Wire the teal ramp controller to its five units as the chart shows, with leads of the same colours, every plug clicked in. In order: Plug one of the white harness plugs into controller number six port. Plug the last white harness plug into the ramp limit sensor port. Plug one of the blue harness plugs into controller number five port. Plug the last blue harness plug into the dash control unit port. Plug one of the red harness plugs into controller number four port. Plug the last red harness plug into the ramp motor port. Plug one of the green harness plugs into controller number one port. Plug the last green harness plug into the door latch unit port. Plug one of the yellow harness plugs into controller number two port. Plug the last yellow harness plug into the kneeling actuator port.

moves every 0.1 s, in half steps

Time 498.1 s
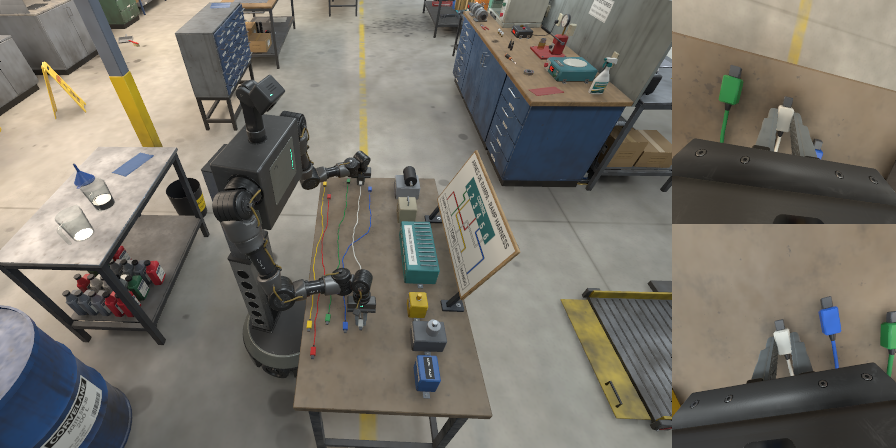C546 R521828424499597475400500504019e446776427 L531828650501597526600500496019e461778604

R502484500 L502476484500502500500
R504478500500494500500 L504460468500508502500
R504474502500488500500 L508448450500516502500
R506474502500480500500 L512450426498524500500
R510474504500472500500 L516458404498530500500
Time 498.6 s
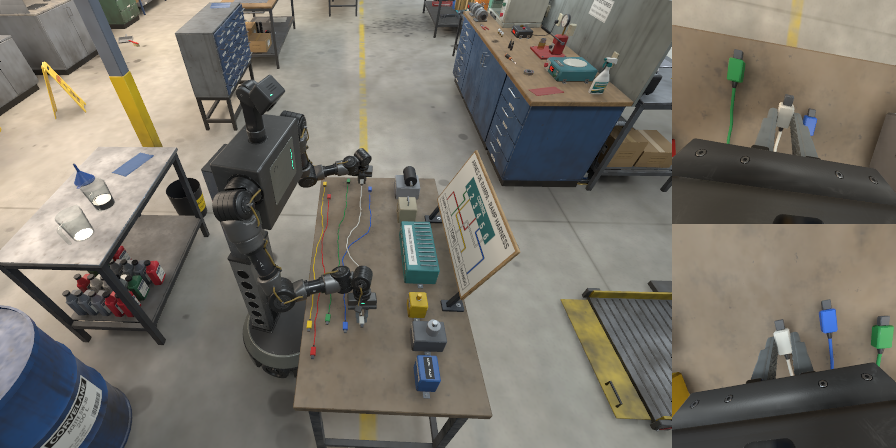C546 R522822425501597474400500496020e446775425 L533817639504597526599500485019e458778607

R512476504500470500500 L516474392500530500500
R516478506500470500500 L516488390500530500500
R518480508500468500500 L516496388498532500500
R522482512500468500500 L518498384498532500500
R522486512500470500500 L518498386498530500500
